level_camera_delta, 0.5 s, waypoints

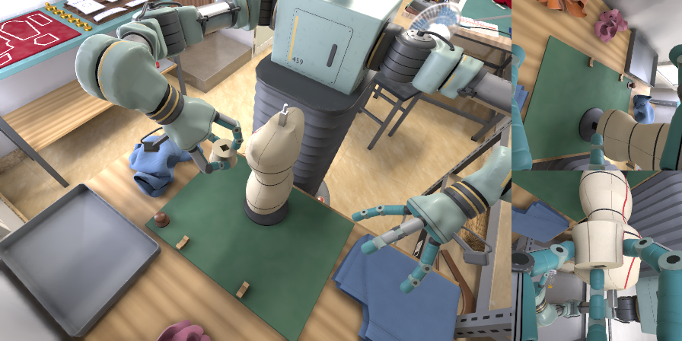R -32 399 333, 56 81 16, 17 -30 94, 41, tips 0 -33 145, 32 18 146, -14 9 144. L 255 459 153, -71 64 -31, -58 -77 -25, 142, tips 0 88 143, 76 -43 144, -76 -43 144. Base. Camera 767, 5 82 58, 100 -6 0

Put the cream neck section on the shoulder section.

R548378548502461492485t500525489i470475483m519489488 L500500500t500500501i501499500m500500500 B500500500
